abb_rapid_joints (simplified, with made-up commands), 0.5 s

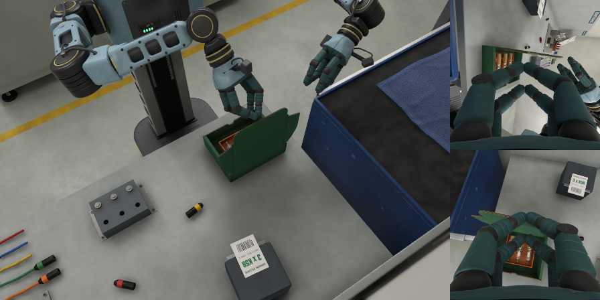R joints 104 16 -79 85 -113 83 -32, 593 20 252, 65 14 -75, 21 -98 0, 0, tips 19 -5 131, 19 8 131, -19 6 131, -19 -6 131. L joints 78 60 -64 78 -46 70 -61, 577 222 208, 25 -85 -47, 14 -45 88, 0, tips 19 5 130, 19 -8 130, -19 -7 130, -19 7 130. Torso joints 633. Base. Camera 1015 -265 935, -46 23 -86, 51 86 -5
T_ROB_R: MoveAbsJ [104.0,15.5,-79.3,85.1,-113.1,83.0,-32.2], v10, fine, tool0;
T_ROB_R: g_MoveTo 0.0;
T_ROB_R: Set_thumb [18.6,-4.6,130.8];
T_ROB_R: Set_index [18.6,8.3,130.7];
T_ROB_R: Set_middle [-18.6,6.4,130.8];
T_ROB_R: Set_ring [-18.6,-6.4,130.7];
T_ROB_L: MoveAbsJ [78.3,60.2,-63.7,78.4,-46.3,70.3,-60.6], v10, fine, tool0;
T_ROB_L: g_MoveTo 0.0;
T_ROB_L: Set_thumb [18.6,4.9,130.2];
T_ROB_L: Set_index [18.6,-8.2,130.3];
T_ROB_L: Set_middle [-18.6,-6.6,130.0];
T_ROB_L: Set_ring [-18.6,6.7,130.3];
Set_torso [633.4];
Set_base [0.0,0.0,0.0];

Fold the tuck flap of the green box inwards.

T_ROB_R: MoveAbsJ [102.4,15.0,-80.6,83.9,-115.0,80.5,-32.2], v30, fine, tool0;
T_ROB_R: g_MoveTo 0.4;
T_ROB_R: Set_thumb [18.6,-1.8,129.5];
T_ROB_R: Set_index [18.6,5.3,128.7];
T_ROB_R: Set_middle [-18.6,2.4,129.0];
T_ROB_R: Set_ring [-18.6,-2.3,128.9];
T_ROB_L: MoveAbsJ [78.1,60.2,-63.7,78.4,-46.4,70.3,-60.8], v10, fine, tool0;
T_ROB_L: Set_thumb [18.6,2.5,129.2];
T_ROB_L: Set_index [18.6,-4.1,129.2];
T_ROB_L: Set_middle [-18.6,-2.7,129.5];
T_ROB_L: Set_ring [-18.6,2.7,129.5];
